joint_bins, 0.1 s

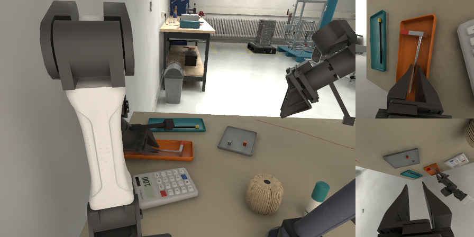R joints 22 -25 125 39 66 -25, 305 -142 157, 40 61 -69, -84 55 0, 36. L joints -6 -1 142 13 62 69, 361 212 24, 43 -44 -79, -79 24 -56, 15. Camera -204 250 425, 87 -16 -47, -16 -99 3

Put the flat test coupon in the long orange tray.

128 128 128 128 128 128 122 125 119 124 143 127 125 50
